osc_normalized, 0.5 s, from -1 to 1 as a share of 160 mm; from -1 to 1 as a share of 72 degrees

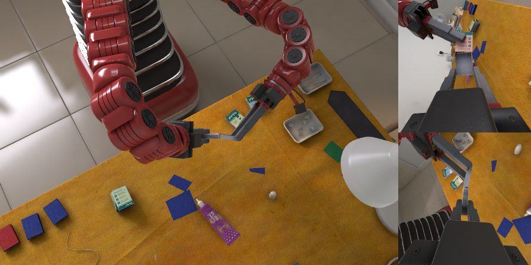R 678 -62 131, -10 59 -80, 75 -48 -46, 12. L 712 15 119, 30 -91 -28, -45 12 -88, 38. Camera 1007 -290 1114, -32 21 -92, 51 86 2

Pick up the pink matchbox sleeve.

[0.000, 0.000, 0.000, 0.000, 0.000, 0.000, 0.78, 0.007, -0.006, -0.004, 0.000, 0.000, 0.000, 0.12]
